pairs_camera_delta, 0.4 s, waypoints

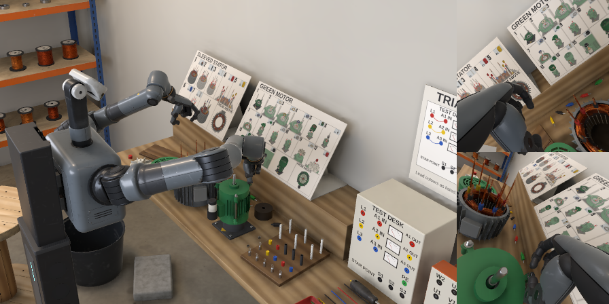R 78 103 2117, 0 88 47, 7 -47 88, 4, tips 17 31 107, 25 61 109, 6 44 75, -13 40 66. L -176 -118 2302, -1 88 48, -79 29 -54, 28, tips 17 -16 108, 27 -78 109, 6 -44 75, -13 -40 66. Base. Camera 1292, 0 -88 -48

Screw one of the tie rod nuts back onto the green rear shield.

R: position x=-2 y=+0 z=+1 rotation rx=+0.4 ry=-36.1 rz=-19.3 grip=-1 thumb thumb_x=+0 thumb_y=+0 thumb_z=+0 index index_x=+0 index_y=+0 index_z=+0 middle middle_x=+0 middle_y=+0 middle_z=-1 ring ring_x=+0 ring_y=+0 ring_z=+0 | L: position x=+0 y=+0 z=+0 grip=+1 thumb thumb_x=+0 thumb_y=+0 thumb_z=+0 index index_x=+0 index_y=+0 index_z=+0 middle middle_x=+0 middle_y=+0 middle_z=+0 ring ring_x=+0 ring_y=+0 ring_z=+0 | base forward=+0 left=+0 turn_left=+0.0
